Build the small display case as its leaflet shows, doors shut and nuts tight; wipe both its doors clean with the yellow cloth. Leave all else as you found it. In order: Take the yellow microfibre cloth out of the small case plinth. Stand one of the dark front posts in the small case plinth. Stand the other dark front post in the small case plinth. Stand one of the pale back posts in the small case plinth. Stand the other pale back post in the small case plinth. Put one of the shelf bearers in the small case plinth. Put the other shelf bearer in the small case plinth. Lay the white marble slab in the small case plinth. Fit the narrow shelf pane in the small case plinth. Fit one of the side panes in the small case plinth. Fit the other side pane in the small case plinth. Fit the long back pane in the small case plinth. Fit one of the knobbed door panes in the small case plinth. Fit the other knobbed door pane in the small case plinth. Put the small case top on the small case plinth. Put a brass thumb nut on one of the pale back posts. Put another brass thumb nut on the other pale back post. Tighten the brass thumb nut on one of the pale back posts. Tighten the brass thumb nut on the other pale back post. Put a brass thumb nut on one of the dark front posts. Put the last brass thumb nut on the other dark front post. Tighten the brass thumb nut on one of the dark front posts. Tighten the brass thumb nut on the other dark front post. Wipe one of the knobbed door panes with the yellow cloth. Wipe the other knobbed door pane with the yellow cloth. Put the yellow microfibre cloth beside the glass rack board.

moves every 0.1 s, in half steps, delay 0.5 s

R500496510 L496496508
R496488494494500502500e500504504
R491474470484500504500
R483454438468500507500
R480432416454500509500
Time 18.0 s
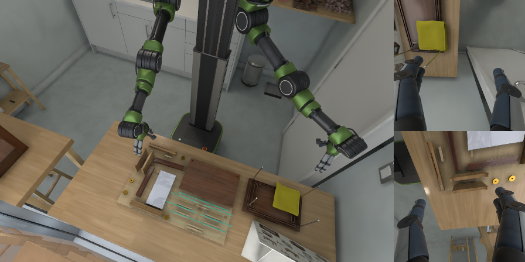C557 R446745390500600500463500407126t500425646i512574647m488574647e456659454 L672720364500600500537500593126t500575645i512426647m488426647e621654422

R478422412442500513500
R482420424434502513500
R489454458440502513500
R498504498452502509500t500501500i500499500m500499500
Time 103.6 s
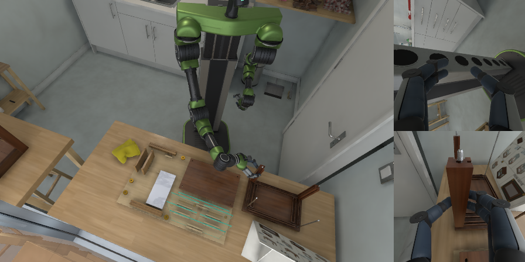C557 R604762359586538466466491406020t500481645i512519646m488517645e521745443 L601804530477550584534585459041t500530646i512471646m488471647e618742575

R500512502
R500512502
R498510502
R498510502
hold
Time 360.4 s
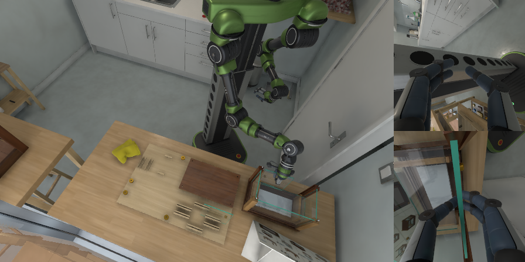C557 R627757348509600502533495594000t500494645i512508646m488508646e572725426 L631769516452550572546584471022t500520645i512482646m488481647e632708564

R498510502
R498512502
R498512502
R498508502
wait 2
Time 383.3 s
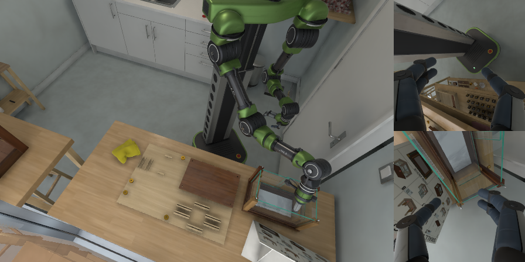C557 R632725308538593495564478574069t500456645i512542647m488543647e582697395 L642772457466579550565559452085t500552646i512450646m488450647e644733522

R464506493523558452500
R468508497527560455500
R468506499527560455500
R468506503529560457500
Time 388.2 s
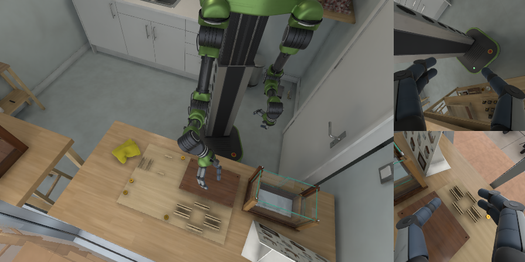C557 R530726333524570432420475446070t500456645i512542647m488543647e519719437 L624771458482580558548558435085t500552646i512450646m488450647e645733520

hold
hold
hold
hold
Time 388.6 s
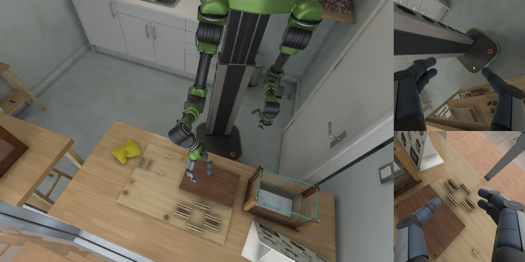C557 R522726337521570431417475450070t500456645i512542647m488543647e515719443 L622772458485579559545559432085t500552646i512450646m488450646e646733519

hold
R494498508506508494500 L489498474496496500500
R488496518512516486500 L475494445492490502500
R477496532520526476500 L458488405488482502500
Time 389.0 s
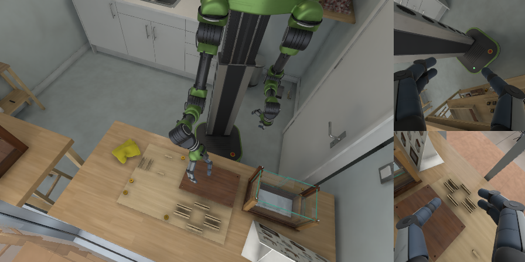C557 R522726337521570431417475450070t500456645i512542647m488543647e515719443 L622771458485579559545559432085t500552646i512450646m488450647e646733519

R473496539529534469500 L445482377486478504500
R469494549535540463500 L435472355482474504500
R469494555539542459500 L431464343480472504500
R467492561541542457500 L429456340480472504500
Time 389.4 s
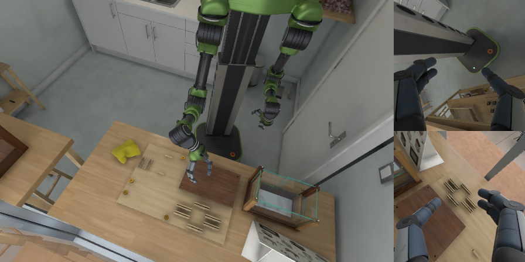C557 R522726337520570432417476450070t500456645i512542647m488543647e515719443 L622772457485580558545558432085t500552646i512450646m488450647e646733518

R469492567543540455500 L427450342480472504500
R470492571543540455500 L423444346480472504500
R470492575545538455500 L421440348480472504500
R470496577545536453500 L419434350480470502500
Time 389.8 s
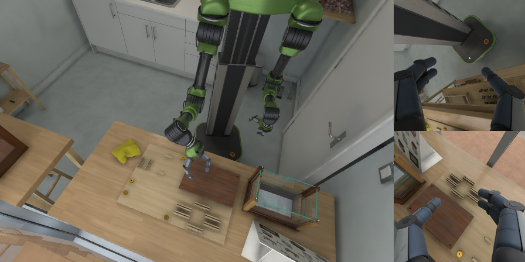C557 R518726343520576439407495463070t500456645i512542647m488543647e513720445 L614769439478583551552554434085t500552646i512450646m488450647e641736503

R470508575543534455500 L417430354480470502500
R477538560533526465500 L417424356480468502500
R485568540522516478500 L421420358478466502500
R496596522 L427416356476464501500
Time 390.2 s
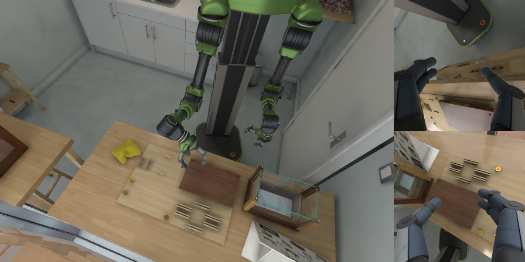C557 R512725353527584452404524488070t500456645i512542647m488543647e510722449 L602762413470588537561548437085t500552646i512450646m488450646e634735480

R500608510 L437412355474464503500
R502612506 L445410357472466505500
R502614504 L453416363470468507500
R502614504 L464444385472474507500
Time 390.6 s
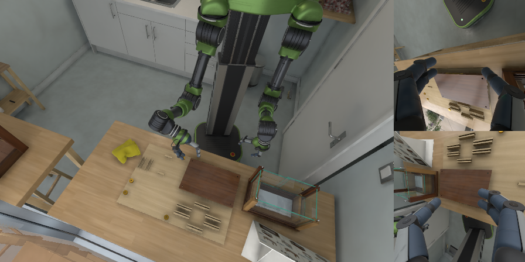C557 R508727365540585466413546515070t500456645i512542647m488543647e507725455 L589752388464591523571542443085t500552646i512450646m488450646e625728460

R502612504 L476482411476480507500
R502610504 L487536446484488504500
R502602504 L497578474
R502586504500502500500 L500608492
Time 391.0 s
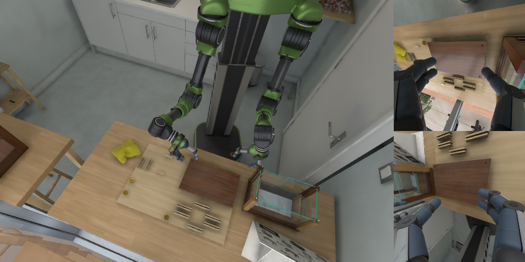C557 R507743367543585470415550520070t500456645i512542647m488543647e509727460 L578738363461592503581536453085t500552646i512450646m488450646e617717443

R502570502 L502620500
R502544502 L502622502
L504622504
L504620504
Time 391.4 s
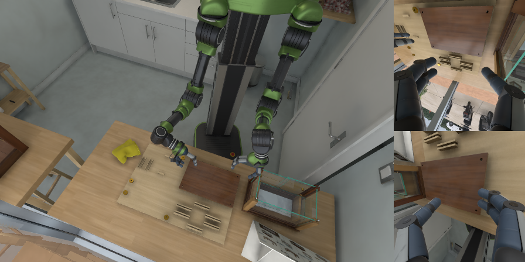C557 R507762367543585470415550520070t500456645i512542647m488543647e511729463 L573733346458590486585533459085t500552646i512450646m488450646e613709435

L504614504
L504600504
L502580504
L502550502
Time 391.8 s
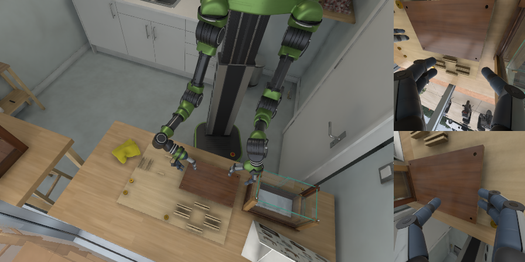C557 R507775367543585470416550520070t500456645i512542647m488543647e511729463 L573751345459590485585533459085t500552646i512450646m488450646e614713439

hold
hold
hold
hold
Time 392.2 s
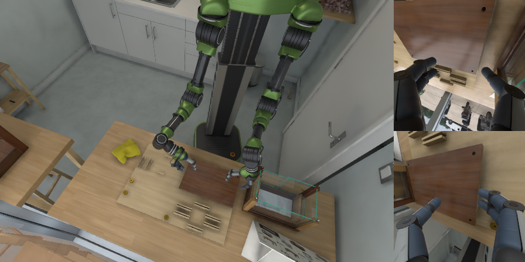C557 R507776367543585469416550520070t500456645i512542647m488543647e511729463 L573770345458590485585533459085t500552646i512450646m488450646e615715440

hold
hold
L504496502
hold
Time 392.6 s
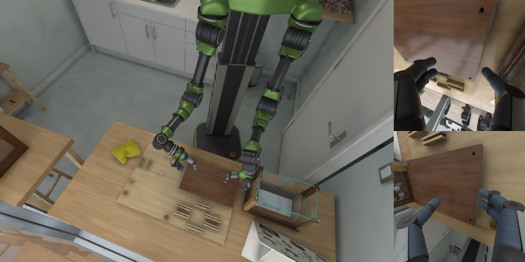C557 R507776367543585469416550520070t500456645i512542647m488543647e511729463 L573777345458590484585533459085t500552646i512450646m488450646e615714440

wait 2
R502506502 L502506502
R502516504 L502516502498500502500
R502530504 L504530502
R502538504 L504538504
R506544502500500502500 L502544504
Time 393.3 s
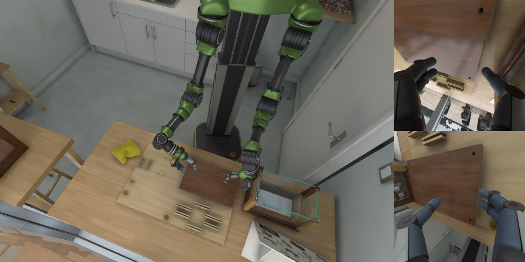C557 R507776367543585469416550520070t500456645i512542647m488543647e511729463 L573777345458590484585532459085t500552646i512450646m488450646e615715440

R508544500 L498544506
R514536498 L492534508
R518524496 L488522508
R520512496 L484510508
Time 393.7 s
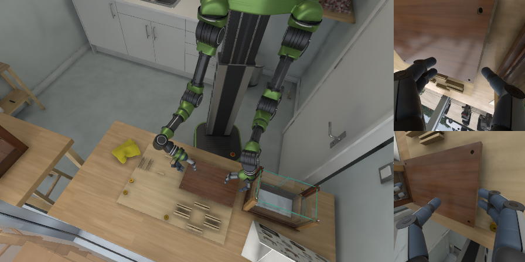C557 R507779368543585469416550520070t500456645i512542647m488543647e511729463 L573780345458589484585533459085t500552646i512450646m488450646e615715441

R520502496 L484504510
R520500496 L484500510
R518498496 L484500510
R516500496 L488500508t500497500
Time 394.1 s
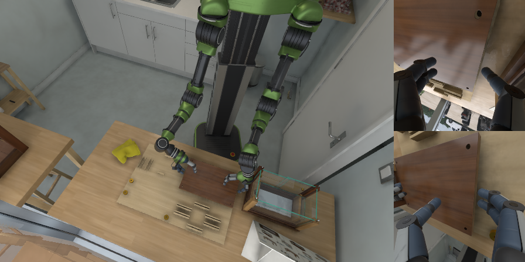C557 R508786367542585470415549520070t500456645i512542647m488543647e511729462 L572787345458589484585533459085t500552646i512450646m488450646e615714440

R512500498i500496500m500496500 Lt500494501
Ri500494500m500494500 Lt500491501
Ri500492500m500492500 Lt500489501
Ri500491500m500491500 Lt500488502
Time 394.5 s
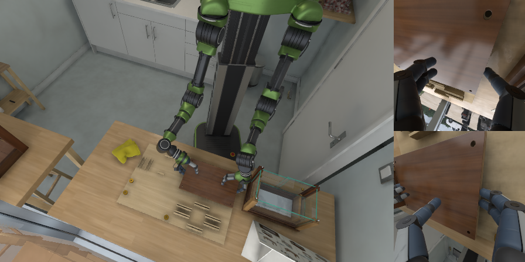C557 R510787366542586469415549521073t500456645i512546647m488546646e512729462 L570787346458589483585532459089t500555645i512450646m488450646e614714440

Ri500490501m500490501 Lt500487502
R510500498i500490501m500490501 L494500506t500486502
R514500498i500489501m500489501 L490500508t500485501
R516500496i500488500m500488500 L488500508t500484501
Ri500487500m500487500 Lt500482501
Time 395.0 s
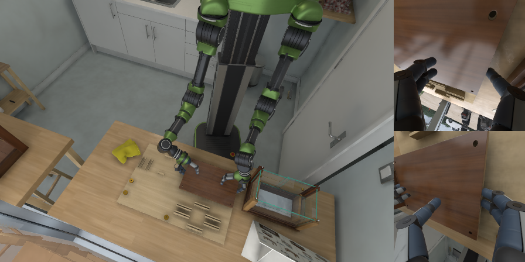C557 R511786366541586470415548521075t500456645i512548646m488548646e512729462 L569787346459590483586532459091t500558645i512450646m488450646e613713440

Ri500485500m500485500 Lt500481501
Ri500484500m500484500 Lt500479501
Ri500483500m500483500 Lt500478501
Ri500482500m500482500 Lt500477501
R514498498m500481500 L490498506t500476501
R514482498i500481499m500480499 L490480506t500475501
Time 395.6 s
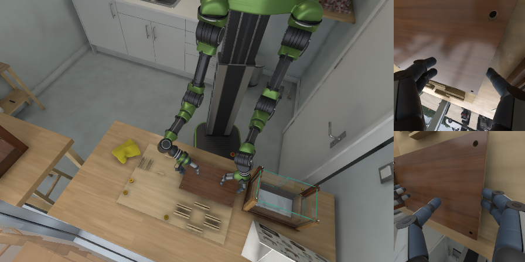C557 R511786366540586470415547521075t500456645i512548646m488548646e512729462 L569787347459590483586531459091t500558645i512450646m488450646e613713440

R514460500i500480499m500480499 L490460506t500473501
R514432500i500479499m500479499 L490432506t500472500
R514408502i500478499m500478499 L490408508t500472500
R514388502i500478498m500477498 L490386508t500471500
R512372502i500477498m500477498 L488370508
R512362500m500477498 L488362506t500470499
R510358498i500477498m500476498 L488358506t500470499
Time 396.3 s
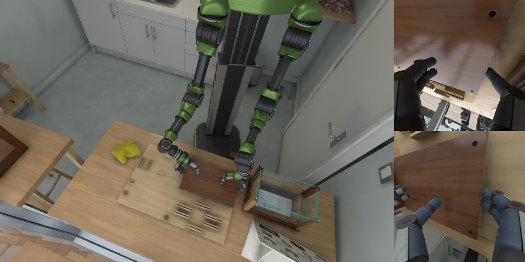C557 R511785366540587470414547522075t500456645i512548647m488548646e513729463 L569786346460590483586531460090t500557645i512450646m488450646e613714440

R512358498 L488356506
R512356500i500477497 L488354506t500470498
R512356502m500477497 L488354508t500470498
R518360500m500477497 L494360506t500470498
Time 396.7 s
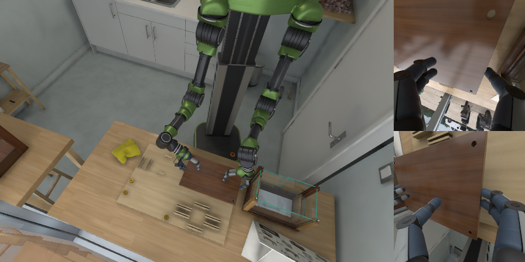C557 R511769366540587470414547522073t500456645i512546647m488546647e513730464 L570770346460590483586531460088t500555645i512450646m488450646e614715442

R544388493m500477497 L520390498t500470498
R576422480 L550424487
R611456468 L583460476
R633474461i500479498 L605480466
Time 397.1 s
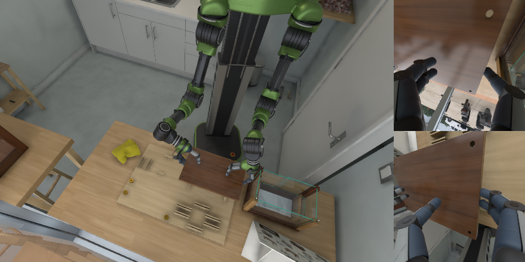C557 R510747366540587470414547522071t500456645i512544647m488544647e512729462 L570748346460590483586531460087t500554646i512450646m488450646e613713440

R645484459 L615492464
R649488459 L619496464
R649490461 L617496464t500473498
R649490461i500480498 L617496464
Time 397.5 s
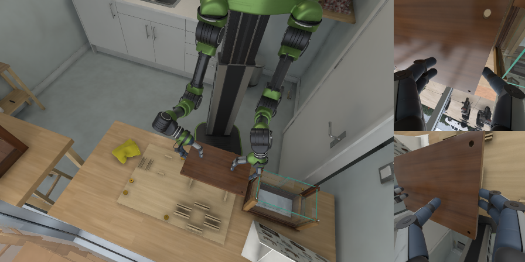C557 R513729365540587470414547522070t500456645i512543646m488543646e510726457 L574730345460590483586531460084t500551646i512450646m488450646e613709435

R649492459 L617498462
R649492459 L619498462
R649492459 L619500462
R649490459m500479498 L619498462
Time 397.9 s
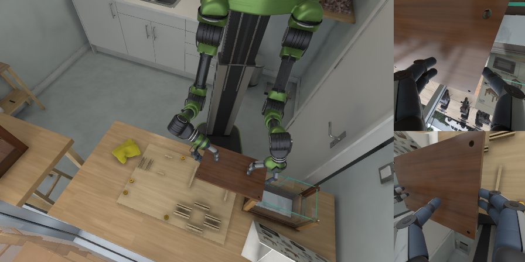C557 R533726359540587470414547522069t500456645i512542646m488543646e517726454 L593728338459590483586532460084t500551646i512450646m488450646e622709431

R649490459 L617498462t500474498
R647490459i500481499 L617498462
R647490459 L617498462
R645490461m500480498 L615498464
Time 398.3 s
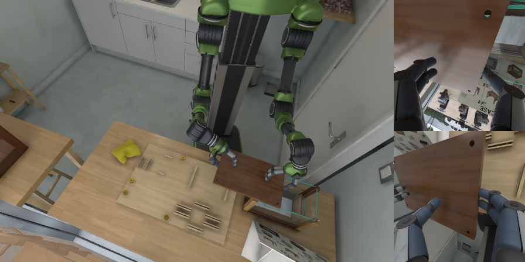C557 R554726353540587470414547522069t500456645i512542646m488542646e524725451 L614729332459590483586532460084t500551646i512450646m488450646e631707428

R637490465 L605498466
R621492469 L591500472
R588508478 L558512483
R556522489i500481498 L526526493
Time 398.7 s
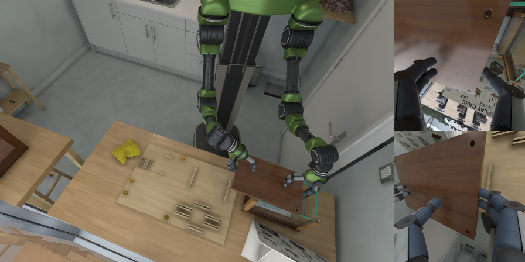C557 R576725346540587470414547522069t500456645i512542646m488542647e532722446 L636729325459590483586532460084t500551646i512450646m488450646e641702423

R530520497m500481498 L500524502t500475498
L486514504
hold
hold
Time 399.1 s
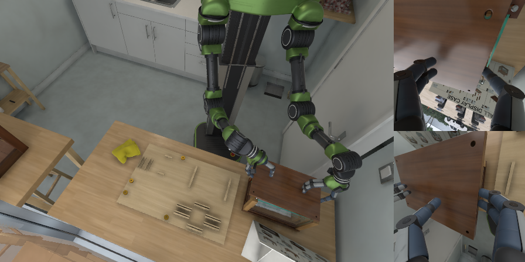C557 R596725340540587470414547522069t500456645i512543647m488542647e541718440 L656729318459590483586532460084t500551646i512450646m488450646e651695419

R514494500i500482498
hold
R512498498496496492500m500482498 L482496508500502500500
R506508496494494488500 L480494510496500496500t500476498
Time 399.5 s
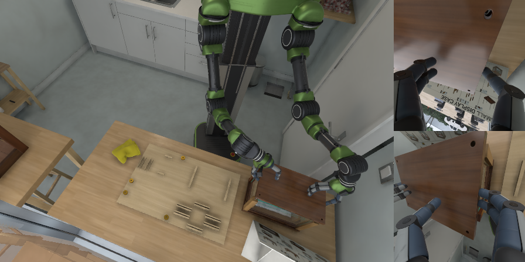C557 R601729339540587470414547522069t500456645i512543647m488542647e543717439 L661733317459589483586532460084t500551646i512450646m488450646e653693418

R504512494492494488500 L478494510496498494500
R504512496 L476500509
R508508498 L478504508
R510506500 L480506508500502502500
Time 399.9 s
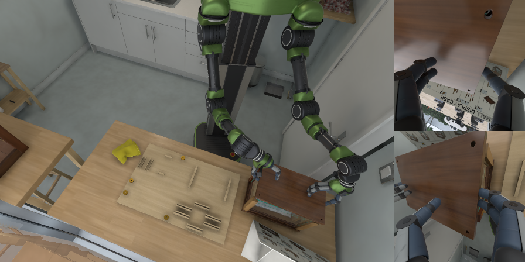C557 R601729339540587470414547522069t500456645i512543647m488542647e543717440 L661734317459590483586532460084t500551646i512450646m488450646e653693418

R512504500498498494500 L482508506
R512504500m500483498 L482508506
L482508506
R512500502i500483498
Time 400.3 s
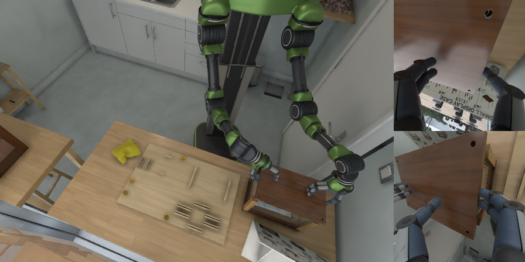C557 R601732338543585469416550519070t500456645i512543647m488542647e542718440 L661733317463591481588528461084t500551645i512450646m488450646e652696419

hold
L482500506
Ri500483498
hold
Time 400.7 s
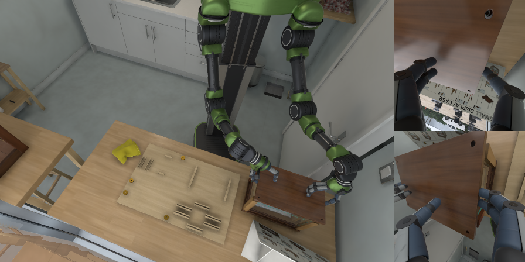C557 R601733338544584469416551519070t500456645i512543647m488542647e542718440 L661735317463591480588527461084t500551645i512450646m488450646e652696420

R512494500 Lt500477499
R510498500 L480504508
R510502500 L480508508
R510506500 L480514508
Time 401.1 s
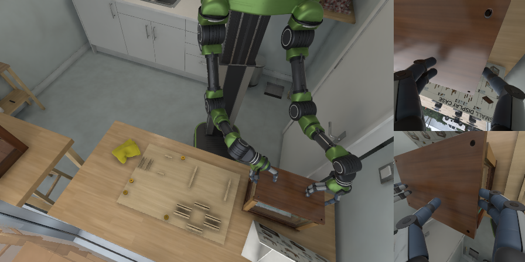C557 R601734338544584469416551519070t500456645i512543646m488543646e542718441 L661736317463591480588527461084t500551645i512450646m488450646e652696420

R510512500 L480516506
R510512500 L480516506
R512510500 L480514506
R512506500 L482512506
R512502500i500482499 L482510508
R512500500 L482506508
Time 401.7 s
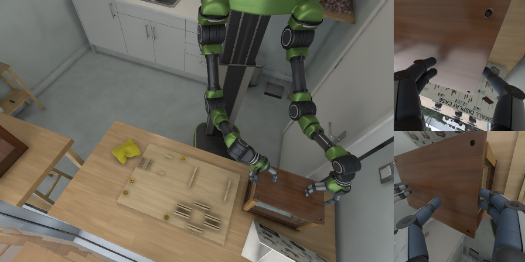C557 R601735338544584469416551519070t500456645i512543646m488543646e542718441 L661737317463591480588527461084t500551645i512450646m488450646e652697420

L482504508
hold
hold
hold
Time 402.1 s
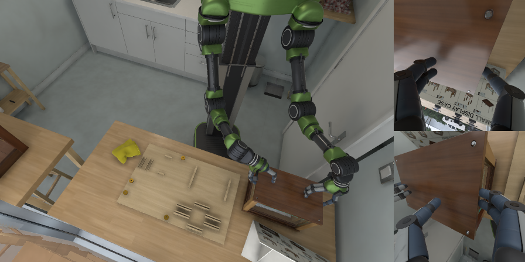C557 R601738338544584469416551519070t500456645i512543646m488543646e541719442 L661740317463591480588527461084t500551645i512450646m488450646e652697420

R504494502 L488500504
R498494504 L494500502
R492494506 L502498498
R488494508i500483499 L504498498t500479499
